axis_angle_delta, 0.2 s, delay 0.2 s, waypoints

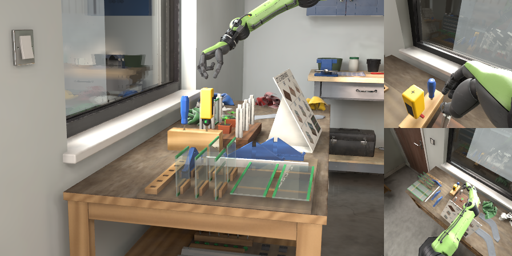R 261 -823 266, 42 9 -90, 28 -96 3, 16, tips 15 31 124, 24 63 126, 6 63 125, -10 40 66. Base. Camera 2152 -263 451, -93 -31 -19, -32 95 0

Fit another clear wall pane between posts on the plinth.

position: 0.1 0.0 0.0; rotation: 0.31 0.17 -0.94 0.2; gripper: 1.7; thumb: 0.0 -0.1 0.0; index: 0.0 0.0 0.0; middle: 0.0 -0.1 0.1; ring: 0.0 0.0 0.0
base: 0.0 0.0 13.5
